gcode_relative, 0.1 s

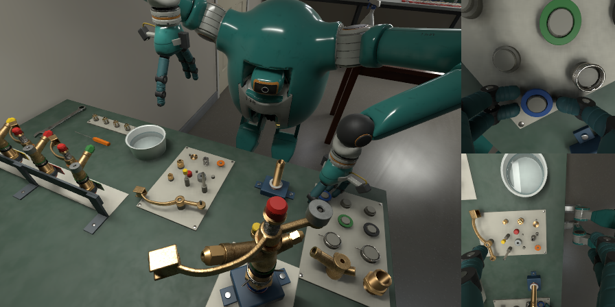R 418 -163 248, -1 0 -100, -100 -1 1, 126, tips 0 -75 146, 12 74 147, -12 74 147. L 422 270 6, 0 1 -100, 82 -57 0, 40, tips 0 29 129, 12 -28 130, -12 -28 130. Base. Camera 881 174 537, -67 -27 -69, -39 92 2

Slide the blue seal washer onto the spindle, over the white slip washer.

T2 G91 G1 X0.0 Y0.0 Z0.0 A0.0 B0.0 C0.0 S29.6
T2 M100 (thumb) 0.0 -3.6 0.0
T2 M100 (index) 0.0 5.6 0.0
T2 M100 (middle) 0.0 5.9 0.0
